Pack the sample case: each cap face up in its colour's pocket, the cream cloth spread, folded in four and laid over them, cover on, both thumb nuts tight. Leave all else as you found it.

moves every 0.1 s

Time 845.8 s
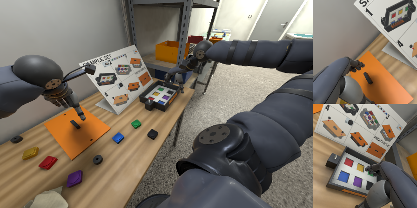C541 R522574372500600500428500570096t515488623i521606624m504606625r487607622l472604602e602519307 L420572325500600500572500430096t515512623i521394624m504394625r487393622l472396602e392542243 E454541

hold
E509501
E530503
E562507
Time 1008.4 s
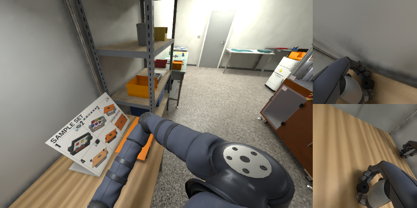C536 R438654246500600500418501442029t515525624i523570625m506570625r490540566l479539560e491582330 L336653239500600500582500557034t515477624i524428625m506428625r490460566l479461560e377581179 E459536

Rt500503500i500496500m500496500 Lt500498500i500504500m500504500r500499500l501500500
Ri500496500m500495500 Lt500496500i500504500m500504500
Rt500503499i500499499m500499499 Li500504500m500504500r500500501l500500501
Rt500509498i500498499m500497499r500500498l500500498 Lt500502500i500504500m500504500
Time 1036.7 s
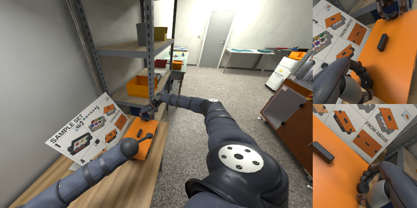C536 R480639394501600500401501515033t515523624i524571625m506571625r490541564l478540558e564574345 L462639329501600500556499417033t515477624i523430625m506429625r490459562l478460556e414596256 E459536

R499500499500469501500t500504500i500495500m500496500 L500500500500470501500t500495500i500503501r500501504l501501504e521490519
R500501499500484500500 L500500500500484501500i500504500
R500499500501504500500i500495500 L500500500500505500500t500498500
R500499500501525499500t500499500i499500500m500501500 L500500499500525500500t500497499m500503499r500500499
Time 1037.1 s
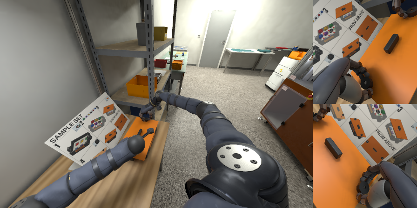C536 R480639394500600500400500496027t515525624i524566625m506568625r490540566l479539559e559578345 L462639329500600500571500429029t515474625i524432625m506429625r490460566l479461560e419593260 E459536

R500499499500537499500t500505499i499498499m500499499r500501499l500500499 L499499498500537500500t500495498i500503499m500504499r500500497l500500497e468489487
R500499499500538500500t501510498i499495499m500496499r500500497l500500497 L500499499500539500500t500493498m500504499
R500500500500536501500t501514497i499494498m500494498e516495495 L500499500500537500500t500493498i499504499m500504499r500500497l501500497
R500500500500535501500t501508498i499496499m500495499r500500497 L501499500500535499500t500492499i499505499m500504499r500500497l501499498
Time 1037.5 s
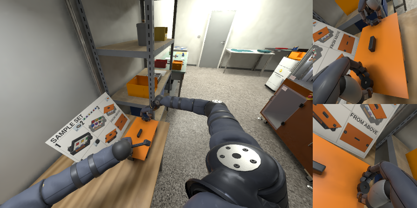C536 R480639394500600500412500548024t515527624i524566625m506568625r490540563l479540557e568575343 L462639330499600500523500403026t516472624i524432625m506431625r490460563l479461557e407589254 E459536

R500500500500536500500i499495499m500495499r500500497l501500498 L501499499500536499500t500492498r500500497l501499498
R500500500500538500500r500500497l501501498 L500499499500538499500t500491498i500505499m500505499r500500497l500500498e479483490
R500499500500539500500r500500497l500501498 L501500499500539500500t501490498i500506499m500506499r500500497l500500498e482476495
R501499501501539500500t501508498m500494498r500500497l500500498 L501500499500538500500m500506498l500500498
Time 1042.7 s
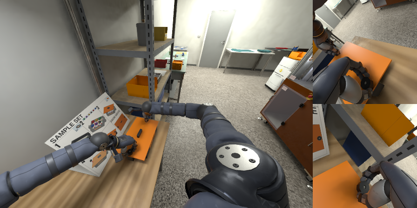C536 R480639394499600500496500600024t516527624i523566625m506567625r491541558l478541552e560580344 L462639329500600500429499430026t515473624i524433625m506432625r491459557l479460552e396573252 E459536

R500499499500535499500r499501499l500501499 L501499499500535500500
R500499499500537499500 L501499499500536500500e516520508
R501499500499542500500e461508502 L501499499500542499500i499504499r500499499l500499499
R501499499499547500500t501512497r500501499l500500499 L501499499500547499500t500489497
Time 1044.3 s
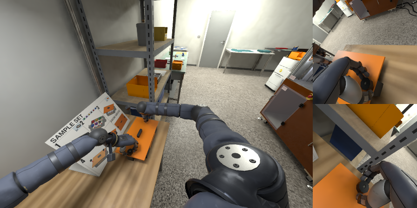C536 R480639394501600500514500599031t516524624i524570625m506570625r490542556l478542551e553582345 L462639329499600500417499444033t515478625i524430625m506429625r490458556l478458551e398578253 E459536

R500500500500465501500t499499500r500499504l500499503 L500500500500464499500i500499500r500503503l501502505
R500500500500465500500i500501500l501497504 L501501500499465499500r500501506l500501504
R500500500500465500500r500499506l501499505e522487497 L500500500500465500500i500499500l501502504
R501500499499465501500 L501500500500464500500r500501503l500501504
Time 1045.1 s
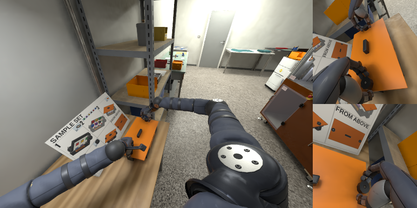C536 R480639394501600500421501561033t515523624i524571625m506571625r490540565l478539558e568573343 L462639329500600500508500400034t515478625i524429625m506429625r490460564l479461559e402585253 E459536

R500500500500466501500 L500500500500465500500
R500499500500465501500 L500500501500465500500e526509515
R500499500500462500500 L500501500500463500500
R499500499500461500500t500501500i500498500m500498500 L500500500499462501500t500497500i500502500m500502500r500500501l500500501
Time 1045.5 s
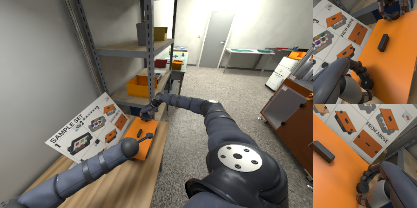C536 R480639394500600500400500506033t515523624i524571625m506571625r490540566l478539559e564575344 L462639329501600500563500423034t515478625i524429625m506429625r490460565l479461559e412590258 E459536

R499500499500471501500t500504500i500495500m500495500 L500501500499471501500t500494500i500505500m500505500
R499500499500485500500m500495500 L500500500500486500500
R500499499500506500500t499500500i499500500m500499500 L500500499500507500500t500499500i500501500m500501500e493495499
R500499499500527499500t500504499i500499499m500499499r500500499 L500500499500527500500t501495499i499501500m500502499r500500499l500500499
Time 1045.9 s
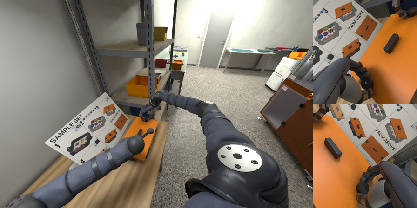C536 R480639394500600500400500497028t515524624i523568625m506568626r490540566l478539559e559577345 L462639330500600500570500428028t515474625i524432626m506432626r490460566l479461560e418591260 E459536

R500500499500538499500t501510498i499497499m500497498r500500497l501500497 L500500499500537500500t501490497i499504499m500504498r500500497l500500497
R500500499501538500500t501512497i500495499m500495498 L501500499500538500500t501488497i499505499m500505498l501500497
R500500500501536501500t502511497m500494498r500500497 L501499499500537500500t500492498i500504499m500504499r500500497e472487486
R500500500500535501500t501508498i500497499m500495498r500500497l501501498e508499497 L500499499500536499500r500500497l501499497
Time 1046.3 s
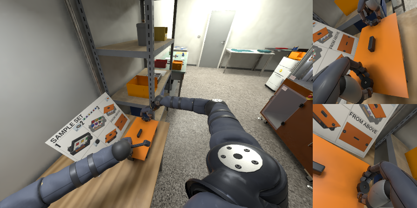C536 R480639394500600500413500550025t515527623i524566625m506568625r490540562l479539556e568574343 L462639329499600500521500402025t515472624i524432626m506432625r490460563l479461557e406587255 E459536

R500499499499536500500t501506499i499498500l501501498 L501499500500536499500t500494498
R499499499500537500500i499498499r500500497l500500498 L501499500500536500500t500493498i499504499m500505498r500500497l500500498
R499499500501538500500t502506499i499497499r500500497l500500498 L501500499500537500500r500500497l500500498e484479495
R500499500501538500500t503508498i500496499m500494498l500500498 L501500498500537499500t500491498i499505499m500506498l500500498
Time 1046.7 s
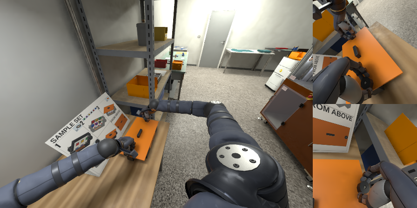C536 R480639394500600500451500587025t514527624i523566625m506569625r491540559l479540554e567576343 L462639329499600500468499405025t515472624i523433625m506432625r491460559l479460554e398580251 E459536

R500499500500537500500t503510498m500493498r500501498l500501498 L501499499500536499500e493478502
R500499500500536500500i499495499l500501498 L501499499500535499500r499499498l500499498
R501499500500535500500t502512498i499494499m499492498r499501498 L500499499500535500500
R501499500500535500500m499492498r499501499l500501499e472508504 L500499499500535500500
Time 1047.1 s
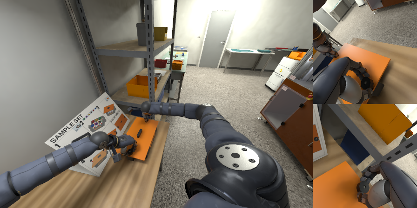C536 R480639394499600500501500600024t515528624i524566625m506568625r490541557l478541552e559581344 L462639329499600500425499433025t515473624i523433625m506433625r490459557l479459552e396573252 E459536

R501499500500536499500t501510498 L501499499500535500500t501490498r500498499l500499499
R501499500500538499500t500507498i499495499m500494498r500502499 L501499499500538500500t500489498e520522510
R501500500500543499500 L501499499500544499500
R501500499500544500500t500508498 L501499498500545499500t500488497r500499499
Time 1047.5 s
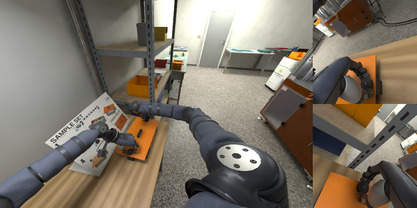C536 R480639395500600500557500582025t515527624i524566625m506567625r490543556l478542551e544585345 L462639329500600500401500486025t514473624i523434625m506433625r490458556l478459551e405581257 E459536

R501499498500528500500i499496499e473502500 L502499498500529499500t501487496i500505498
Rt501510498i499495499 Lt501486496i500506498m500506498
Rt501512497m500494498 Lt501485496
Rt501508498i500496499m500495499 Li499504499
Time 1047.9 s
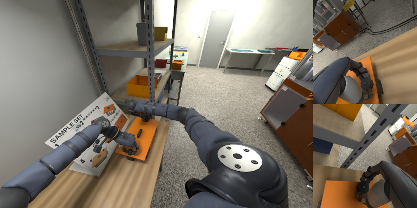C536 R480639394500600500570500572024t516527624i524566625m506567625r490543556l478542551e537585345 L462639329501600499400501503024t514473624i524435625m505433625r490457556l478459551e411581261 E459536

Rt500506499i500496499m500496499 L502499499500499501500t501490498i499503500m500504499
R501499499500494500500t500502500i500499500m500499500 L502499499500494501500t500497500i500501500m500501500
R500500499500486500500t500499500i499501500m500501500 L502499499501486501500t500501500i500499500m500499500
R500500499500477500500t499498500i499502500m500502500 L501499499501475501500t500502500i500497500m500497500
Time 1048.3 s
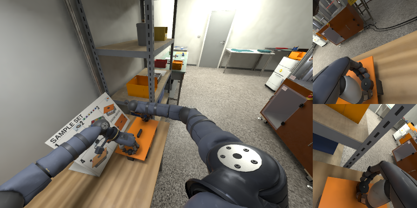C536 R480639395500600500559500580027t516526624i524568626m506569626r490543556l478542551e539585345 L462639329500600500401500489028t513476625i524434625m505433625r490457556l478459551e408581259 E459536

R500500499500471500500t499497500i500503500m500503500 L500500499500465501500t501502500i500496500m500496500
R500499499500469500500i500502500 L500500499500461500500i500498500m500498500e474492481
R500499499500469500500 L500500499501461500500m500499500
R501500499500469500500i500501500r500500501l500500501 L500500499501461500500i500499500r500500503l500500502e486498488
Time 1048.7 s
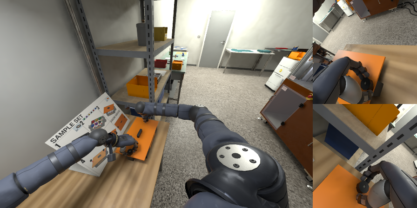C536 R480639394501600500518500598032t515523624i523570626m506571626r490543556l478542551e551583345 L462639329499600500422499438032t514477625i524431625m505430625r490457556l478459551e398578253 E459536

R501500500500471500500t500505500i500495500m500495500r500497510l501497508 L501500500500464499500t501494499i500503500m501504500r500502510l501502509e495517487
R500499500500481501500m500494500 L501499501500476499500
R500500500499494501500t500501500i500499500m500499500 L499500500500491500500t501495500i500504500m501505500
R499500500499511500500t500504499i500497499m500498499r500500502 L499500500500512500500t501497499i500499500m500501499
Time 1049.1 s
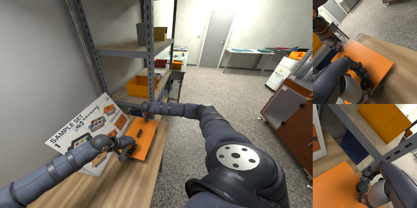C536 R480639394500600500497500600028t516525625i524568626m506569626r490540566l479539559e558581344 L462639329500600500440500420026t514474625i524434625m507431626r490459565l479461559e397583249 E459536

R499500500500524500500t500510497i499495498m500496497r500501498l500501498 L499500500500529500500t501491498i499501499m499504498r500500498l500500498
R499500500501531500500t501514496i499493498m500493497r500500497l501500497e473506503 L499500500500538500500t501487496i499504498m499506497r500500497
R500500500500534500500r500500497l501500497 L499499500500541500500i499505499l501500497
R500499500500536500500i499493499m500492498r500500497l501500498 L500499500500543500500t499488497m500507498r500500497l501500497
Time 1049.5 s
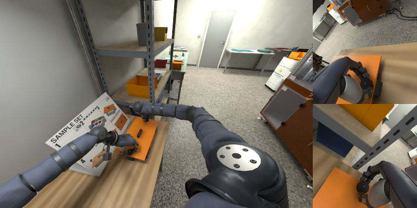C536 R480639394499600500542500591025t514528624i524567625m506568625r490540563l479539556e548583345 L462639329499600500407499463024t517472624i523433625m506432625r490459563l479461557e401583253 E459536

R500499500500537500500i499493498r500500497l500500498 L501499500500545499500t498489497r500500497e529497525
R500499500500529499500t502512497r500500497l500500498 L501499500500536499500l500500498
R500499499500514499500r500500497l500500498 L501499500500518500500t497488497r500500497l500500498
R501499499 L502499500500505500500
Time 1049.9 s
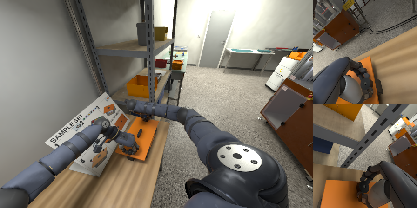C536 R480639394500600500570500572024t515528624i524567625m506568625r490540559l479539554e537586345 L462639329500600500400500503024t517473624i523434625m506433625r490460559l479461554e410581260 E459536

Rt503513497r500501498l500501498 Lm500505498r500499497l500499498
R500499499500500500500
R500499499500497500500t501506499i499496500m500496499 L502499500500497501500t498493498i500502499m500503499r500500499
R500499500500491500500t499500500i500499500m500499500r500499501l500499501 L502499500500491501500t501500500i500499500m500501500r500501501l500501501
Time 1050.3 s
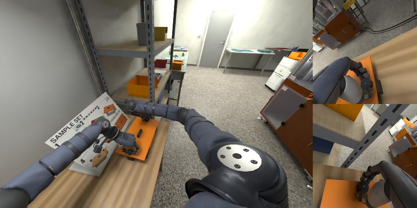C536 R480639394500600500567500574025t516528624i524568626m506568626r490541558l479540552e537586345 L462639329500600500400500500025t516474624i523434625m506433625r491459557l479460552e410581260 E459536

R501500500500480500500t499498500i500501500m500501500 L501499500500480500500t500501500i500498500m500498500e483497489
R500500500500466500500t499497500i500503500m500503500 L501500500500466500500t500502500i500497500m500497500
R500500499500458500500i500503500e541487501 L500500499500458500500m500497500
R501500499500457500500i500501500 L501500499500458500500e477496481
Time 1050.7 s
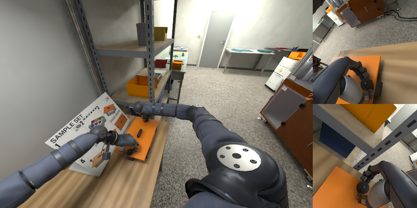C536 R480639394501600500531500595031t515525624i524570626m506571626r491540559l479539553e549583345 L462639329500600500409500459030t516476624i523432625m506430625r491460558l479461553e401580254 E459536

R501499499500459501500t500499500r500500502l501500502 L501499499500460500500t500501500i500499500r500500501l500500501e487509483
R501500499499460501500t500499500i500501500l500500503 L501500500500460500500i500498501r500500503l500500502e495523483
R501500499499460500500t500498500i500501500r500501504 L500500500500459500500t499501500r500500504
R500500500500459500500r499501504 L499500500500459500500r500501503
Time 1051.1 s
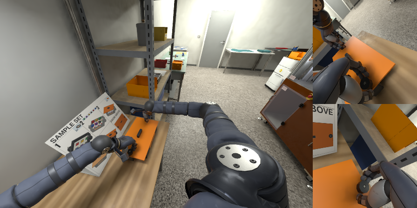C536 R480639394501600500465501594033t515523624i524571626m506571626r491540562l478539556e562578344 L462639329500600499454499411033t516477624i524429625m506429625r491460562l478461555e398586248 E459536

R500500500500460501500l500500502 L500500501501460500500r500500502l500500502
R501501500500462501500r500500502e513487499 L500500501500461500500r500500502
R501500500500464501500r500500502l501500502 L500500501500463500500m501500500
R501499501499465501500l501500502 L500500501500464501500r500500502l501500502
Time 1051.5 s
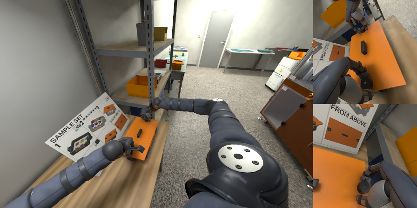C536 R480639394501600500421501561033t515522624i524571626m506571626r490540565l479539558e568573343 L462639329501600500508500400033t515477624i523429626m506429625r491460564l478461557e403593249 E459536

R500499501500465500500 L499500500500465501500
R500500501500465500500 L500500500500465500500
R500500499500464500500 L500501500499464500500e526499519
R500499499500462501500 L500501500499462501500e527492523
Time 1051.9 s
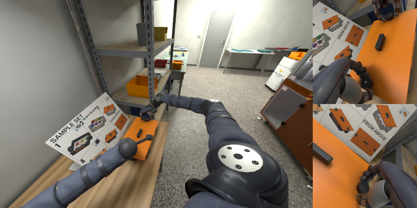C536 R480639394501600500401501513034t515522624i524571626m506571626r490540566l479539559e565575344 L462639329501600500557500418033t515477624i524429626m507428625r491460565l479461558e413597255 E459536

R499499499500464501500t500505500i500494500m500494500 L499500501500465501500t500496500i500501500r499499501l500500501e524489522
R499500499500477501500 L500500500500478500500
R499500500500494500500i500494500m500494500 L500499500499494500500t500496500
R500499499500511499500i499498500m500498499 L500500499499511500500t500496500
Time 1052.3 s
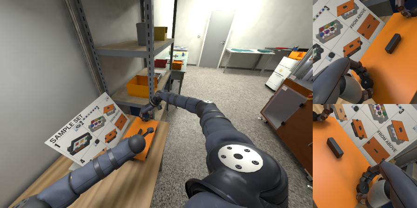C536 R480639394500600500401500487027t515524625i524566626m506567626r490540566l479539559e558577345 L462639329500600500577499436030t515474624i524430626m507428625r490460566l479461559e420594260 E459536

R500499499500522500500t501517496i499493498m500492497r500500498l500500499 L499500499500523500500e479492493
R500500500501527500500t503527491i498489496m499487494r500500497l500500497 L499500499500527500500t499500500i500501500
R500500500500527500500t503524492l501500497 L500500500500527500500t501486496i499508498m499507498r500500498l500500499
R500500500500527500500t503524492i498489496m499485494r500500497 L500500500500527500500t502473490i499515496m499514495r500500497l500500497
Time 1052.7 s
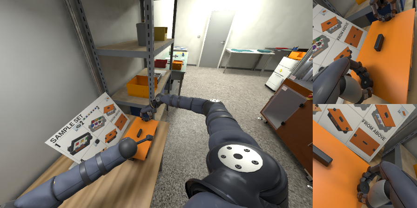C536 R480639394500600500403500523023t515527624i524564625m506567626r490540563l479539557e565574344 L462639330500600500549500413027t516472624i523431625m507430625r490460566l479461559e411591257 E459536

R500500501500527500500t502523493r500500497l501501498 L499500499500527500500t503466485i498518494m499517494
R500499500500527500500t502522493m500486495l500500498 L499499500501527499500m500515494r500500497l501499497e479489489
R500499500500524500500t502522493i499489497r500500497l500500498 L499499500501524499500i497518494m500516494r500500497
R500500501500515500500t502524492m500485494l500500498 L499499500500514500500l501499498
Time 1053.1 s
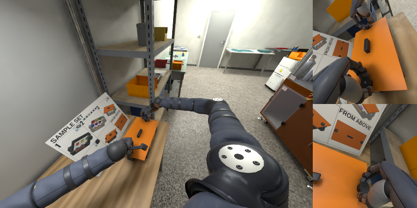C536 R480639394500600500419500559023t515527624i524564625m506567626r490540560l479539554e569572344 L463639329500600500510500401023t518469624i524433625m506431624r490460561l479460555e403587252 E459536

Rt502520494i498491498m500487495r500501497l500501498 L500499501500505500500t500468486r500500497l500500498
Rl500501498 L500499501l500500498
Rt502521493i498490497r500501498
R501500500500503500500t502524492i498488496m499485494r500501498l500501499 L500499500500502500500i498517495m500515494r500499497l500499498
